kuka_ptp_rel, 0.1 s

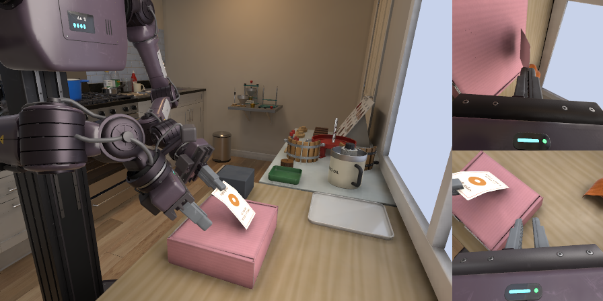R joints 0 16 1 102 -66 -44 -153, 497 -142 157, 44 45 -78, 72 -70 0, 16. L joints 2 25 -63 104 41 -32 -65, 464 13 148, 85 -22 -49, 50 1 87, 0. Torso joints 865. Base. Camera 697 -522 424, -36 88 -30, 92 38 2

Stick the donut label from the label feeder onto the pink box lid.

L: PTP_REL {A1 -0.04, A2 -0.14, A3 -0.04, A4 -0.59, A5 -0.11, A6 0.43, A7 0.27}
